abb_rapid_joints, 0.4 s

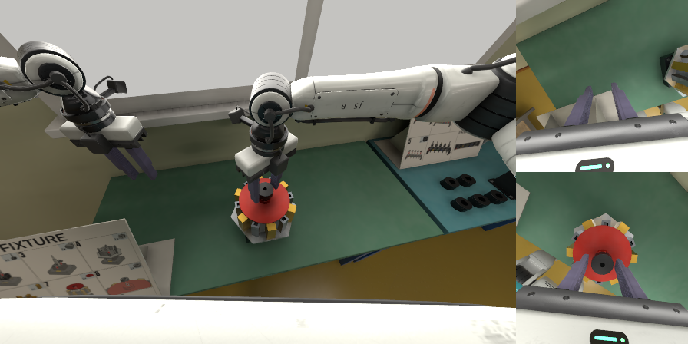R joints 95 17 -96 103 -86 84 -134, 392 -14 207, 0 0 -100, 64 -77 0, 58. L joints 108 64 -107 111 -83 87 -135, 422 316 237, 0 0 -100, 0 -100 0, 42. Torso joints 402. Base. Head 1 52. Camera 145 1 604, 62 1 -79, 2 -100 0
T_ROB_R: MoveAbsJ [95.5,16.7,-96.0,103.3,-86.0,84.3,-133.9], vmax, fine, tool0;
T_ROB_R: g_MoveTo 58.4;
T_ROB_L: MoveAbsJ [108.4,64.3,-107.1,110.6,-82.9,87.1,-135.4], vmax, fine, tool0;
T_ROB_L: g_MoveTo 41.6;
Set_torso [402.5];
Set_base [0.0,0.0,0.0];
Set_head [0.9,51.9];

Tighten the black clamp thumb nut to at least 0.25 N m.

T_ROB_R: MoveAbsJ [95.4,16.7,-95.9,103.3,-86.0,84.4,-136.5], vmax, fine, tool0;
T_ROB_R: g_MoveTo 5.8;
Set_base [0.0,0.1,0.0];
